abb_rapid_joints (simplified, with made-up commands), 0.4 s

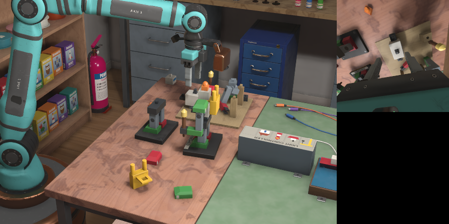R joints 5 8 91 0 81 25, 737 -55 132, 0 -1 -100, 49 87 -1, 65. Camera 607 -1789 937, 2 88 -48, 100 -3 0
MoveAbsJ [4.5,8.0,91.3,-0.3,80.7,24.9], v10, fine, tool0;
g_MoveTo 64.7;

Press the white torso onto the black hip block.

MoveAbsJ [3.7,8.9,92.2,0.0,78.7,20.1], v60, fine, tool0;
